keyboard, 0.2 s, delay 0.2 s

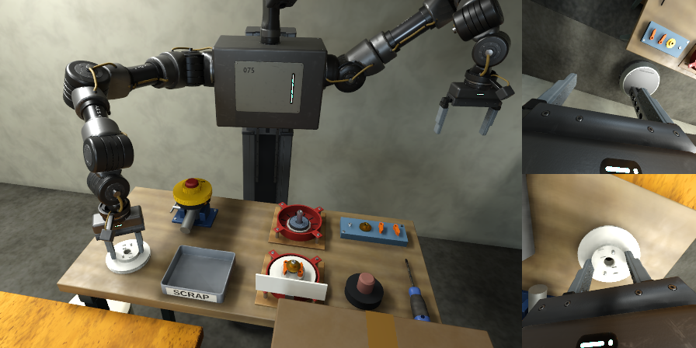R -334 667 629, 0 100 0, -94 0 -35, 57. L 540 405 830, 0 100 0, -100 0 4, 110. Base. Camera 1552, 1 56 83, 100 -2 0

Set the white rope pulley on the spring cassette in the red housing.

R> r17 x10
